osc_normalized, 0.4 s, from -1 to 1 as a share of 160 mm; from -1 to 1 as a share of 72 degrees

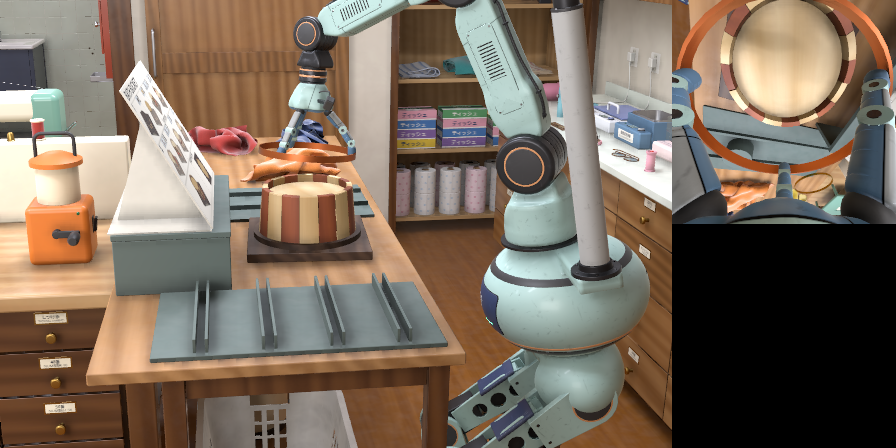R 411 -178 196, 8 8 -99, 99 -9 7, 142, tips 0 -95 137, 81 49 141, -83 49 140. Base. Camera 366 1737 633, -1 -95 -30, -100 1 0

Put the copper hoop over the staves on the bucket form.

[0.017, 0.224, -0.116, 0.008, -0.004, 0.071, -1.00, 0.000, -0.006, -0.003, -0.026, -0.018, 0.017, 0.012, -0.007, -0.017, 0.000, 0.000, 0.000]
